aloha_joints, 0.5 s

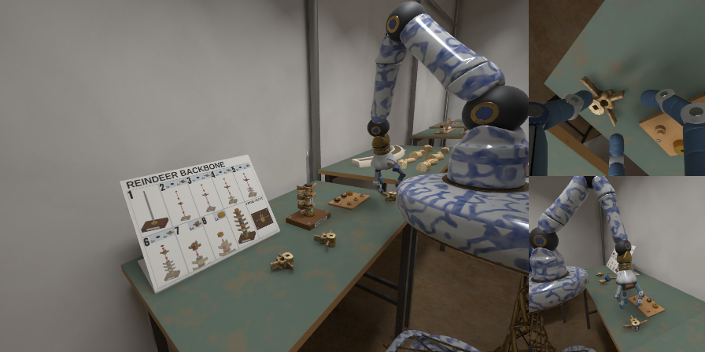R joints 7 35 -14 129 -33 15 -10, 378 -186 844, -3 -28 -96, 91 38 -14, 61, tips 0 -38 147, 33 19 147, -34 19 147. Torso joints 569. Base. Camera -63 756 1168, 78 -58 -26, -61 -79 -8
[0.124, 0.616, -0.241, 2.259, -0.584, 0.264, -0.166, 0.43, 0.000, -0.038, 0.147, 0.033, 0.019, 0.147, -0.034, 0.019, 0.147, 0.569, 0.000, 0.000, 0.000]

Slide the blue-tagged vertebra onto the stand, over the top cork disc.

[0.212, 0.670, -0.240, 2.195, -0.602, 0.245, -0.225, 0.43, 0.000, -0.038, 0.147, 0.033, 0.019, 0.147, -0.034, 0.019, 0.147, 0.569, 0.000, 0.000, 0.000]
